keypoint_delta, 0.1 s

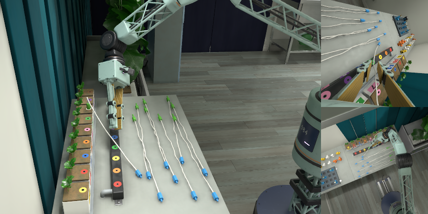R -151 654 1027, 9 73 -68, -41 -59 -69, 24. Base. Camera 1583, 2 49 87, 100 -4 0

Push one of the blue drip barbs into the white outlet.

R507522468537479486519488492 B500500500
